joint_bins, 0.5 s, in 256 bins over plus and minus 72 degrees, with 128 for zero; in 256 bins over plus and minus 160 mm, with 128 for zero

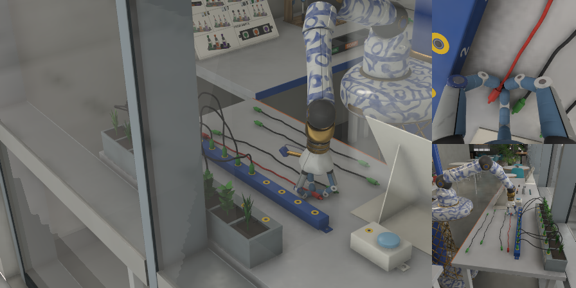R joints -4 62 30 87 -45 47 -125, 537 187 -2, 0 -10 -100, -100 0 0, 11, tips 0 -17 131, 7 5 132, -12 8 130. Torso joints 576. Base. Camera 1644 1354 1013, -50 -73 -47, -81 59 -5

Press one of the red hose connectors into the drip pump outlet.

128 128 128 128 128 128 128 18 128 128 128 124 126 128 127 129 128 128 128 128 128
